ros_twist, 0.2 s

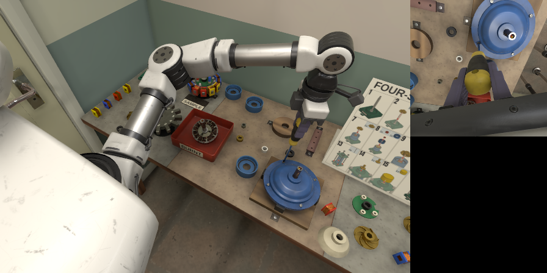R 686 -262 1024, 0 0 -100, -91 -41 0, 30. Base. Camera 199 -266 1499, 54 34 -77, 53 -85 -1

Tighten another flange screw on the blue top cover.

twist: {linear: {x: 0.005, y: 0.003, z: 0.000}, angular: {x: -0.03, y: 0.03, z: -2.15}}
gripper: {position: 0.020}
cmd_vel: {linear: {x: 0.000, y: 0.000}, angular: {z: 0.00}}
